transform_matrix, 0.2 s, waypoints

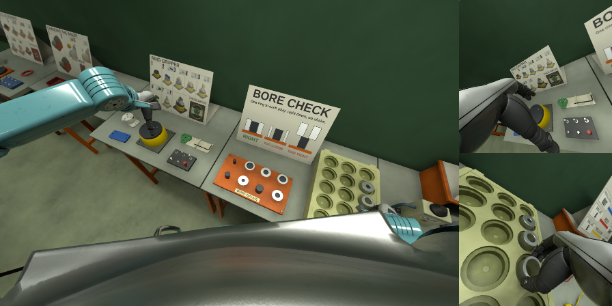R 155 -568 935, 0 0 -100, 45 -89 0, 42, tips 15 17 124, 21 73 125, 4 74 125. L 509 206 1208, 0 0 -100, -100 0 0, 96, tips 15 12 123, 21 -106 124, 4 -106 125. Base. Camera 83 -7 1623, 53 -6 -85, -11 -99 0
right matrix: 0.892 0.452 0.001 0.155 0.452 -0.892 -0.002 -0.568 0.000 0.002 -1.000 0.935; gripper: 0.042; thumb: 0.015 0.017 0.124; index: 0.021 0.073 0.125; middle: 0.004 0.074 0.125
left matrix: 0.000 -1.000 0.000 0.509 -1.000 0.000 0.000 0.206 0.000 0.000 -1.000 1.208; gripper: 0.096; thumb: 0.015 0.012 0.123; index: 0.021 -0.106 0.124; middle: 0.004 -0.106 0.125
base: 0.000 0.000 0.000

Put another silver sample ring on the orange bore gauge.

right matrix: 0.892 0.452 0.001 0.155 0.452 -0.892 -0.002 -0.569 0.000 0.002 -1.000 0.941; gripper: 0.027; thumb: 0.018 0.057 0.111; index: 0.020 0.047 0.117; middle: 0.005 0.059 0.121
left matrix: 0.001 -1.000 0.000 0.509 -1.000 -0.001 0.000 0.205 0.000 0.000 -1.000 1.208
